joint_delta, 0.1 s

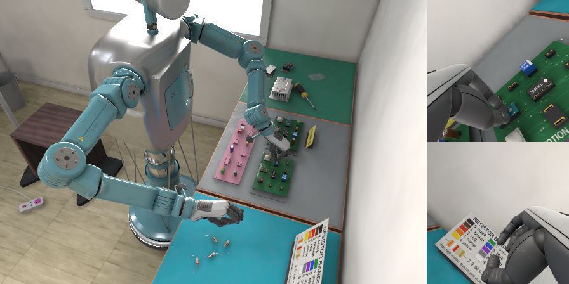R joints 22 94 -53 116 -60 -26 143, 482 -410 161, 61 10 -79, 78 14 61, 10, tips 17 29 107, 18 65 108, 6 43 74. L joints 78 10 -103 81 33 -66 91, 546 5 25, 3 -1 -100, -100 0 -3, 0, tips 13 -39 125, 17 -49 125, 7 -44 67. Torso joints 330. Base. Camera 594 -904 1020, -23 66 -72, 94 33 0

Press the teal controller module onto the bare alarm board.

R500499500500500500499501t500499500i500500500m500500499 L501503501503503500498500t502499500i500497501m500501505 B500500500
